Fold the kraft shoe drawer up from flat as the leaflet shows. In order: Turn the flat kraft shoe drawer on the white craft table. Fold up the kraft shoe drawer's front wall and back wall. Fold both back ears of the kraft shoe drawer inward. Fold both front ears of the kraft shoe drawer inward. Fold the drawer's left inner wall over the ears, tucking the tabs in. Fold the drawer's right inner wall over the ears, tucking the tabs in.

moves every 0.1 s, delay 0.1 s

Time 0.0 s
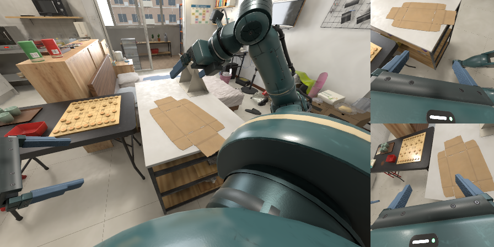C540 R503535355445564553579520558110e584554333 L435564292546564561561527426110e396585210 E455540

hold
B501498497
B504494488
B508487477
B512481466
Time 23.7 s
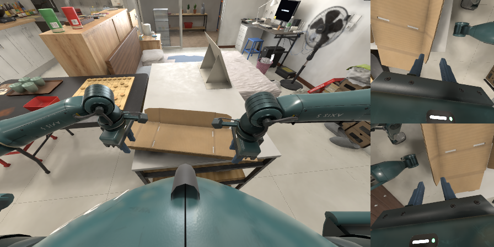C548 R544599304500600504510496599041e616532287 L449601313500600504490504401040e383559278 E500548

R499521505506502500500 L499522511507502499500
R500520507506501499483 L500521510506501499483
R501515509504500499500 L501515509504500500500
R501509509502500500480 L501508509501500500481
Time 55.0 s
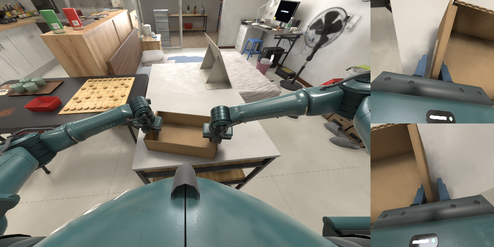C548 R536621335512596527599492485026e596538305 L462621347499596528599505485026e400571291 E500548

L497519504
hold
hold
R500500503503500501515 L499506504504500498514
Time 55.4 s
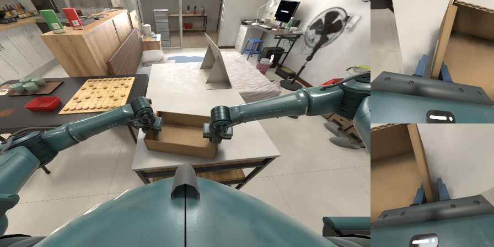C548 R536621335512596527599492485026e596538305 L461621347497596528599508485026e401571291 E500548

R498490503503500504528 L501492503504500495527
R498473500505500504500 L500473500506500495500
R498459493505500503528e511478492 L500457494506500496526
R498453489504500502500e511473491 L499452489504500497500
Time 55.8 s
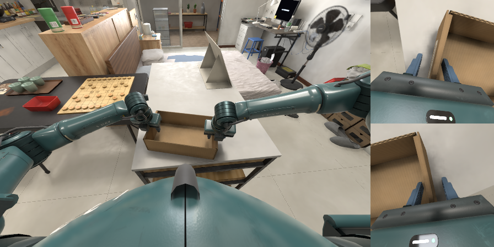C548 R535613334507595531599497485051e599535301 L462613345502595531599503485054e398569289 E500548

R499453488503500502525e512474489 L497454488502501497522
R506456487502500502500e518477484 L490456489501500497500
R514459486501500503522 L482459492500500497520
R523463486500500503500 L474463494500500496500
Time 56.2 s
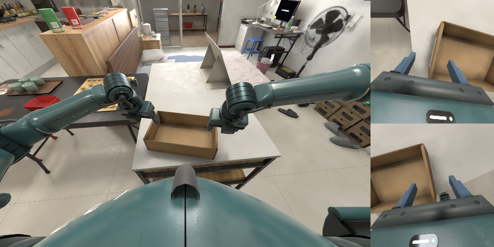C548 R536595329504594534599501485081e605524296 L460596341506594534599499485080e392562288 E500548

R529466486500500503520 L468466496499500496521
R528473488500500503500 L469472497499500497500
R523479491500500502500 L475478498
R513489495 L486489499500500499500
